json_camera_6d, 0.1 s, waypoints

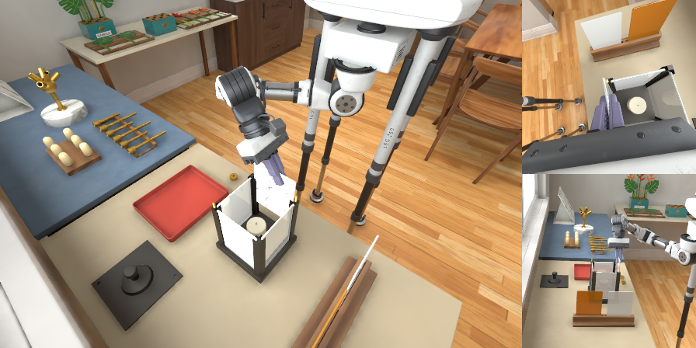R 45 11 596, 41 83 37, -63 56 -54, 4. Base. Camera 662, -1 -70 -71
{"arm": {"position": [0.045, 0.011, 0.596], "rotation": [0.653, 0.012, -0.757, -0.634, 0.556, -0.538], "gripper": 0.004}, "base": [0.000, 0.000, 0.000]}

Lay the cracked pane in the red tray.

{"arm": {"position": [0.045, -0.031, 0.553], "rotation": [0.652, 0.011, -0.758, -0.634, 0.555, -0.538], "gripper": 0.000}, "base": [0.000, 0.000, 0.000]}
